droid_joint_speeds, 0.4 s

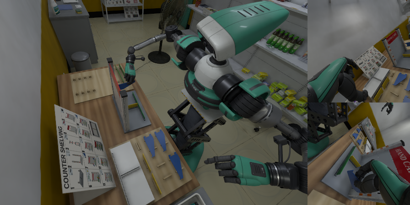R joints 104 111 -114 113 126 -56 -108, 350 -401 875, 37 3 -93, 8 99 6, 0, tips 15 40 124, 24 52 125, 7 53 125, -10 43 56, -22 42 51. L joints 123 137 -93 135 132 -61 -35, 306 347 1100, 34 -41 -85, -74 44 -50, 47, tips 15 -5 123, 15 -89 124, 6 -44 74, -10 -40 66, -22 -39 60. Torso joints 248. Base. Camera 606 370 1582, -36 -56 -75, -89 45 9

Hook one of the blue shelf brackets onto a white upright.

[0.03, 0.04, -0.01, 0.01, 0.05, 0.01, -0.10, 1.00, 0.000, 0.000, 0.000, 0.000, 0.000, 0.000, 0.000, 0.000, 0.000, 0.000, 0.000, 0.000, 0.000, 0.000, 0.000, 0.00, 0.00, 0.00, 0.00, 0.00, 0.00, 0.00, 0.51, 0.000, 0.000, 0.000, 0.000, 0.000, 0.000, 0.000, 0.000, 0.000, 0.000, 0.000, 0.000, 0.000, 0.000, 0.000, 0.000, 0.000, 0.000, 0.000]
